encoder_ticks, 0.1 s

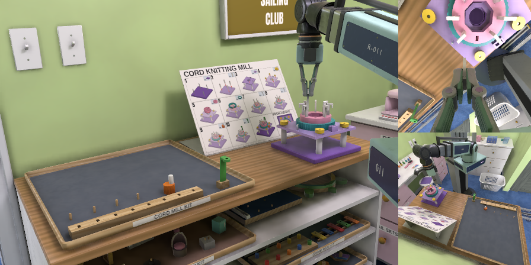R joints 75 104 35 35 0 -104 27, 182 -496 207, 1 0 -100, -98 21 -1, 4. Torso joints 614. Base. Camera 471 619 421, 3 -96 -28, -100 -2 -5
2905,3234,35,35,2053,861,2357,4,614,0,0,2048

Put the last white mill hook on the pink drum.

2946,3208,41,41,2048,885,2342,0,614,0,0,2048
